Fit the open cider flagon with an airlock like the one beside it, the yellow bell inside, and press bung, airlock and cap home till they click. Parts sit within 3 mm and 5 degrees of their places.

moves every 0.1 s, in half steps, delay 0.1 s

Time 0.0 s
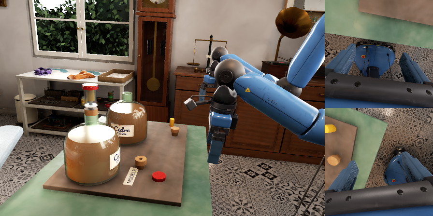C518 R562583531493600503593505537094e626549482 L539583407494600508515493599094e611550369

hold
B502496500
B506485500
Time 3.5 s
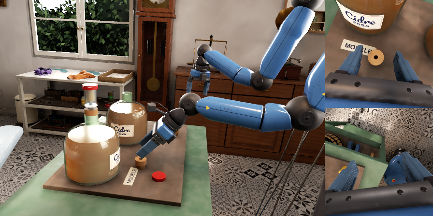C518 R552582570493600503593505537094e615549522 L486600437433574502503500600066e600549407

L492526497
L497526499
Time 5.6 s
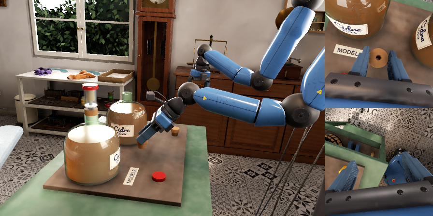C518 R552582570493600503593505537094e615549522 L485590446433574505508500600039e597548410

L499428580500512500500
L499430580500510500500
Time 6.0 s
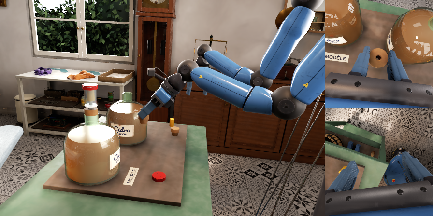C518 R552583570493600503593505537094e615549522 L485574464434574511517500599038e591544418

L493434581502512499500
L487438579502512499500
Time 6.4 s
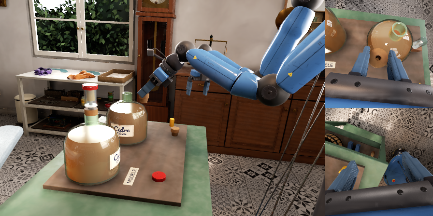C518 R552583570493600503593505537094e615549522 L483559482435574517525500597038e583537427

L483468544
L490484520
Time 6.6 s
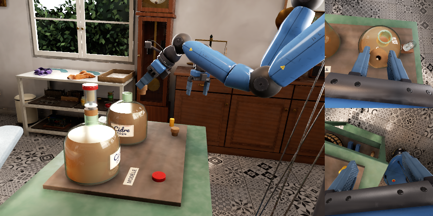C518 R552583570493600503593505537094e615549522 L480554490436575519528500596038e579533432

L496494506
L501498497500502500500
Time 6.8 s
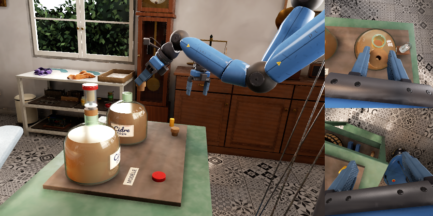C518 R552583570493600503593505537094e615549522 L479552493436574519529500596038e577530434

L501498497
hold
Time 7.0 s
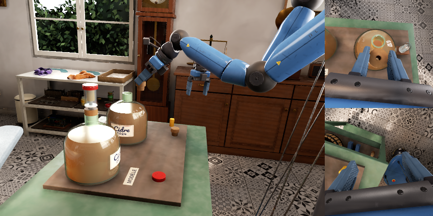C518 R552583570493600503593505537094e615549522 L479552493436574519529500596038e577530434

L496502502
L471502509
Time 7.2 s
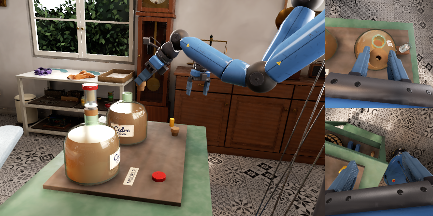C518 R552582570493600503593505537094e615549522 L479552493436574520530500596038e577530434

L445502515
L443502516
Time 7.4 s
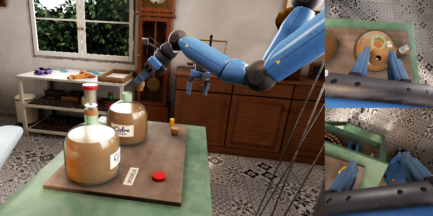C518 R552582570493600503593505537094e615549522 L476552493436575519529500596038e575528435

L453506514
L469512508501498502500
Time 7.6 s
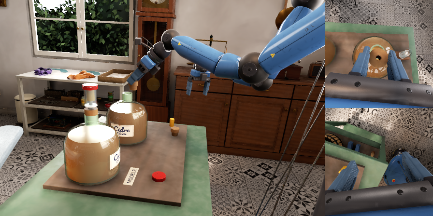C518 R552583570493600503593505537094e615549522 L470553495436575519529500596038e571523437

L484514503
L496518500
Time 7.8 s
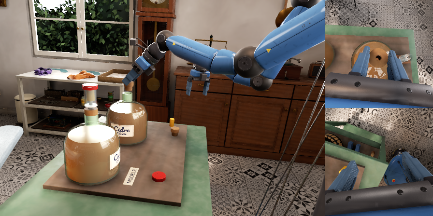C518 R551583570493600503593505537094e615549522 L466554496436574519529500596038e568520439

L500520500
L500526500
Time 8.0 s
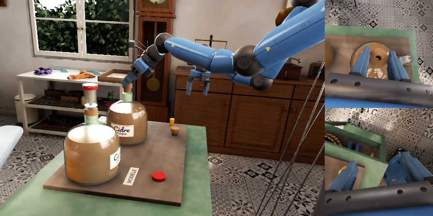C518 R552583570493600503593505537094e615549522 L465556497436574519529500596038e567519439

L500530500
L500532500499502498500
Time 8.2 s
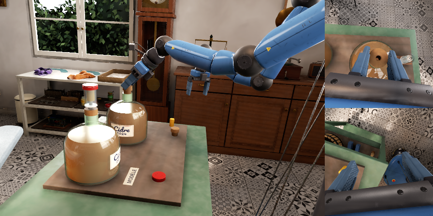C518 R552582570493600503593505537094e615549522 L465559497436574519528500596038e567519439

L500532500497500495500
L500544500496500491500
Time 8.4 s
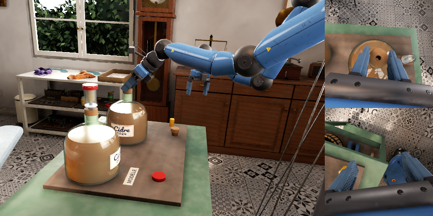C518 R552582570493600503593505537094e615549522 L465561497436574520529500596038e567519439

L500556500493500490500
L499558498
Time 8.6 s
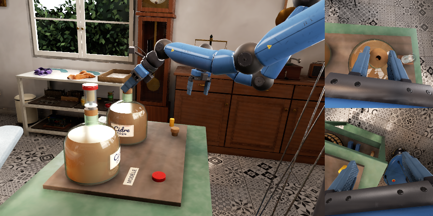C518 R553582570493600503593505537094e615549522 L465561497436574519529500596038e566517439

L499554498
L499538498498502492500
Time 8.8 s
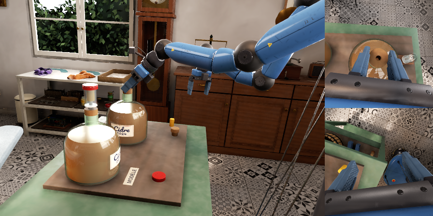C518 R553582569493600503593506537094e615549522 L465561497436574518528501596038e566516440

L499522498500502496500
L500508500500502500500
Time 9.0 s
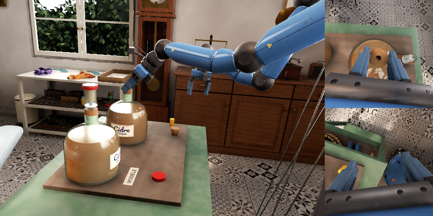C518 R553582570493600503593505537094e615549522 L465561497436575519528501596038e566517439

L500498500
L500496500503500501500
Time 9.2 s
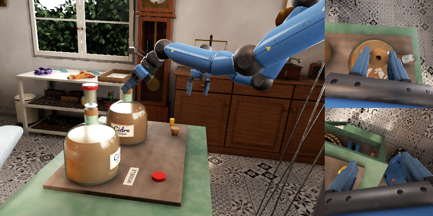C518 R552583570493600503593505537094e615549522 L465561497436574519529500596038e567519439

hold
hold
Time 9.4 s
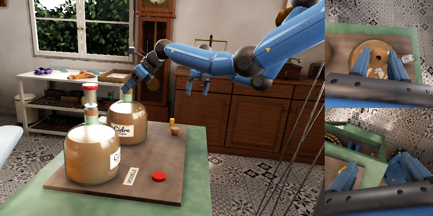C518 R551583570493600503593505537094e615549522 L465561497436574519529500596038e568520439

hold
R480498490505494502462 L500496500500500500518
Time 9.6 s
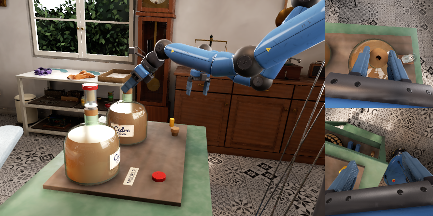C518 R552582570493600503593505537094e615549522 L465561497436574519529500596038e568519439

R456496481512488506500
R435496476517482507500
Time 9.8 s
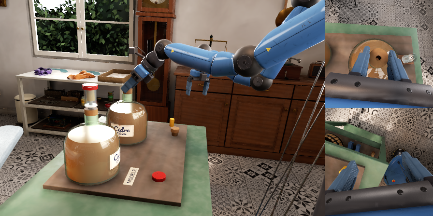C518 R550582569493600504592505539094e615549521 L465561497436574519529501596038e568519439

R423496468520476510500
R415494466521474512500
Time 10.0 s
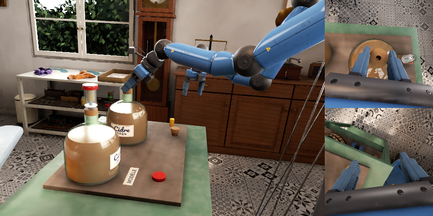C518 R543582567490599510589505545078e613549520 L465561497436575519529500596038e568519439

R413492466522474514500
R409492464522472514500
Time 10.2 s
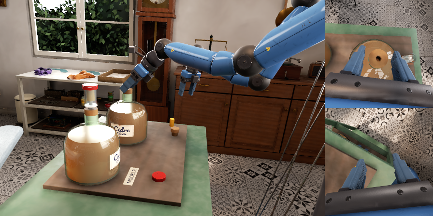C518 R533581563484597517584504554056e610548518 L465561497436574519529500596056e567519439

R406494461520472515500 L504498498
R403494460517472516500 L512480497
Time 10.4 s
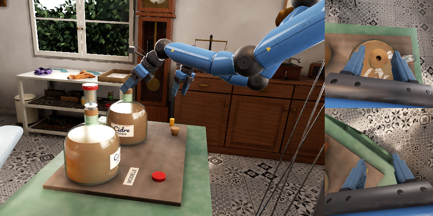C518 R523581559477595523577503563056e608547516 L465561497436574519529500596056e568519439

R403492460517472516500 L525466488
R400492459515470517500 L541478460500496500500
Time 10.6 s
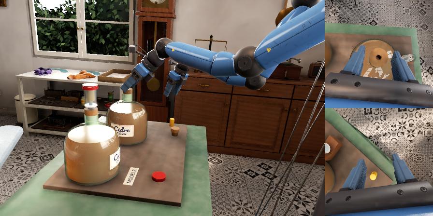C518 R512580555469591527570503572056e604546515 L466559496436574519529500596056e568520438

R400494455512470516500 L548500433502492499515
R400496453512470516500 L547522418501490497500
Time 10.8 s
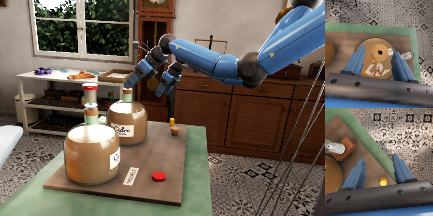C518 R501580550461588528561502579056e600545514 L470556493436574518528500596056e572526435

R398498454512468516500 L542540413499488498500
R401504456510468517500 L541550414499488498500
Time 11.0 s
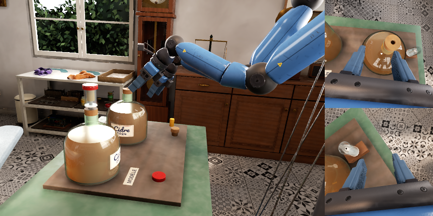C518 R490579545453584527551501586056e595542513 L476558484435575516524500597056e577533430

R410510461508472516500 L537554416499488498500
R430516469504478513500 L536554418500488500500
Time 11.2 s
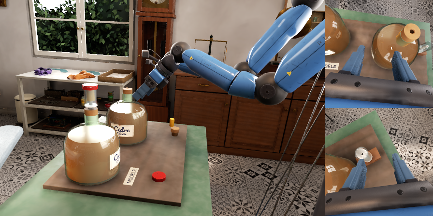C518 R479580540445580524540500592056e590539512 L480563474435575513520500598066e583539424

R452516479503486510500 L536554418500488500500
R477510489 L536556418499488498500
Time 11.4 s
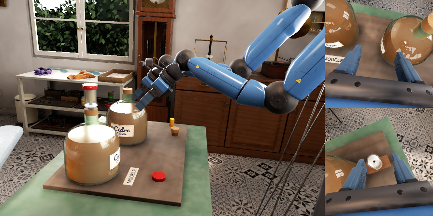C518 R470581536439576521532500595056e585536512 L484569465435575510515499599071e589543419

R496502497501498502500 L535556416499488498500
L534556419499488498500
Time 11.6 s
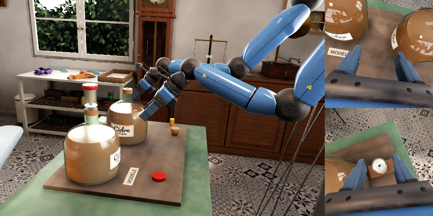C518 R467583534437575520530500595056e583535512 L488576456435576507511499599071e595547413

R501500502 L533558422500490500500
L533562422500490500500
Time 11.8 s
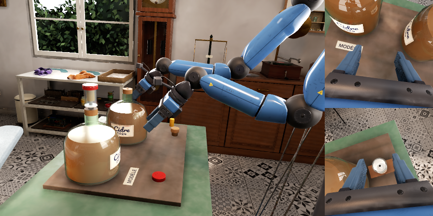C518 R467583534436575520529500596056e584535512 L492582446435576504506499600071e601549409

L532564423499488498500
L530566428497490499500
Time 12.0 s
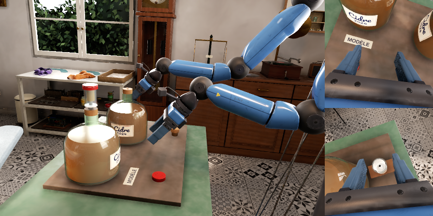C518 R467583534436575520529500596056e583535512 L496589438435576502502499600071e607551405

L527564436497490499500
L521554452500492500500
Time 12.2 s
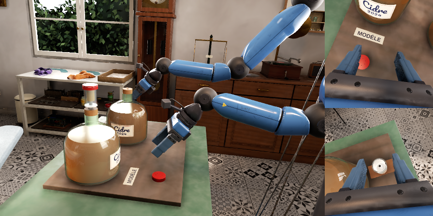C518 R467583534436575520529500596056e583535512 L499596429435576499499500600071e612552402

L516540468500496500500
L507520483
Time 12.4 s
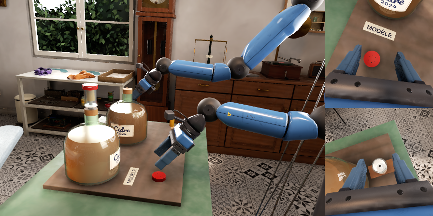C518 R467583534436575520529500596056e583535512 L501603424435576497495500600071e615553400

L502506495
hold
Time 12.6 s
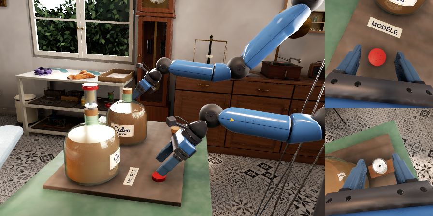C518 R467583534436575520529500596056e583535512 L502605421436576497495500600071e616553400

hold
R496516500
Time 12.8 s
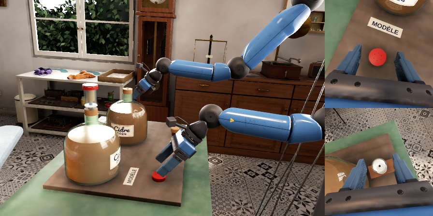C518 R467583534436575520529500596056e583535512 L502606421436576496495500600071e616553400

R488534499498500501500
R490538498
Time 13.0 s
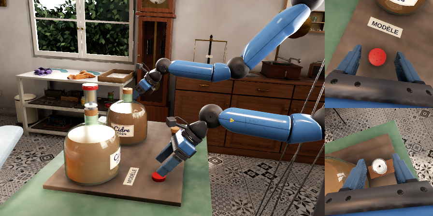C518 R467584534436575520529500596056e583535512 L502606421436576496495500600071e616553400

R497536499
R500532500
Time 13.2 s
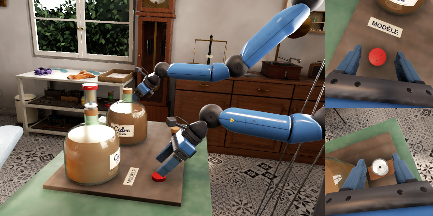C518 R465589534436575519529500596056e581533512 L502606421436576496495500600071e616553400

R501530502
R503518501
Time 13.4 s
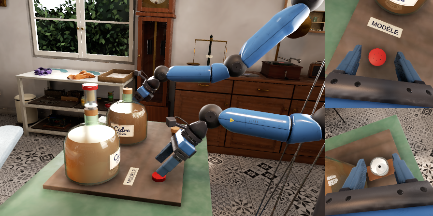C518 R465593534436575519529501596056e580533512 L502606422436576496495500600071e616553400

hold
hold
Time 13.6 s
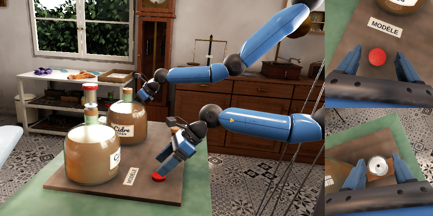C518 R465595534436575519529500596056e580532512 L502606422436576496495500600071e616553400

R500500500500500500460
R500500500500500500460
R500498500500500500460
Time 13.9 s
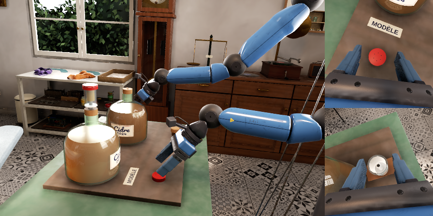C518 R465595534436575519529500596056e580532512 L502606422436576496495500600071e616553400

hold
R500500500500500500460
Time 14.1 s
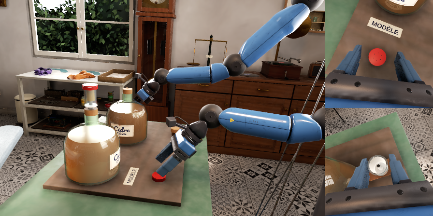C518 R465595534436575519529500596037e580532512 L502606422436576496495500600071e616553400

R500500500500500500490
R500496500500500500490
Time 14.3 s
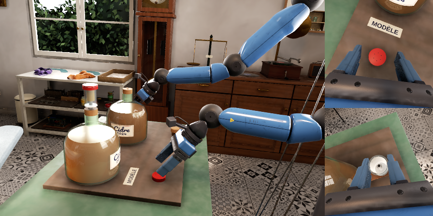C518 R465595534436575519529500596036e580532512 L502605422436576496495500600071e616553400

R502476499500500500490
R501454497
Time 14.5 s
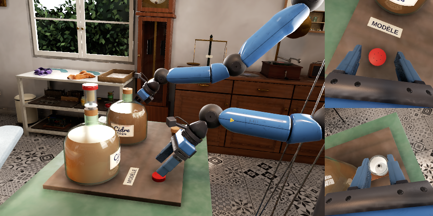C518 R465594534436575519529500596036e580532512 L502606422436576496495500600071e616553400

R505434493
R513420485503500501500
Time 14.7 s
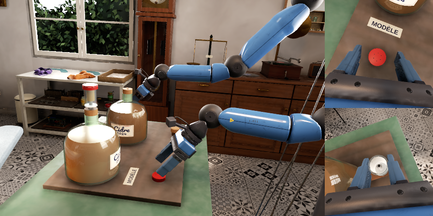C518 R465588534436575519529500596036e581533512 L502606422436576496495500600071e616553400

R526414472
R534414459502500499500
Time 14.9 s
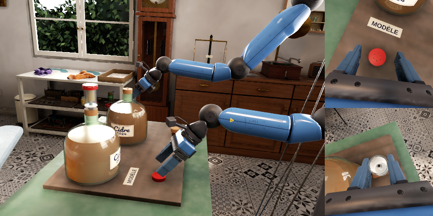C518 R467579532436574520529500596036e584535511 L502606422436576496495500600071e616553400

R537418451
R538422444502498499500
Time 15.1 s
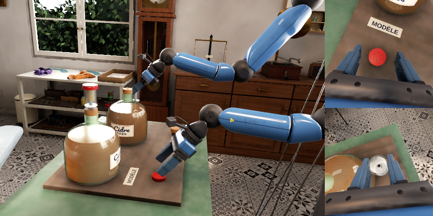C518 R472569527436574520529499596036e587538509 L502606422436576496495500600071e616553400

R537424438502496499500
R536428432499494498500
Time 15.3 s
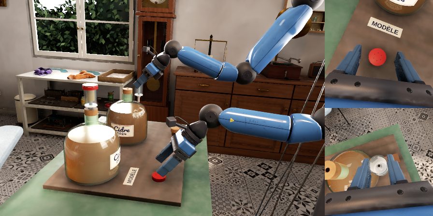C518 R476560521436574520528498596036e589540507 L502606422436576496495500600071e616553400

R532432427497494499500
R528434424498494501500
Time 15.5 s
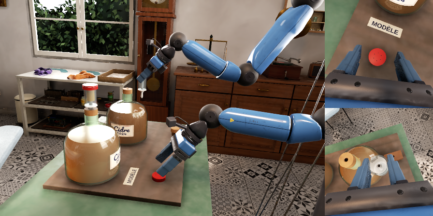C518 R480552513436574518526499597036e591540504 L502606422436576496495500600071e616553400

R521434423498494501500
R514438427498494501500
